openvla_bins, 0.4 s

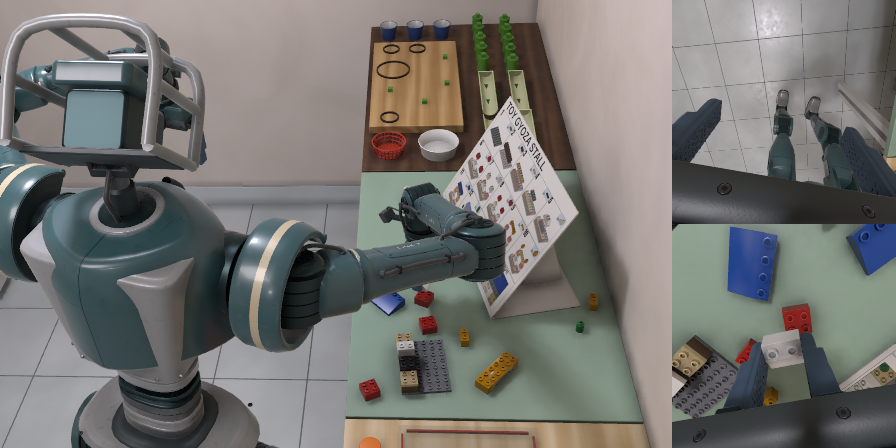R 176 113 1651, 7 75 65, 45 -61 65, 31. L -317 -142 1578, 6 76 65, 92 20 -32, 110. Base. Camera 1257, -6 -75 -65

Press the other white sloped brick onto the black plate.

113 159 78 135 205 193 1 128 128 128 128 128 128 255 128 128 128
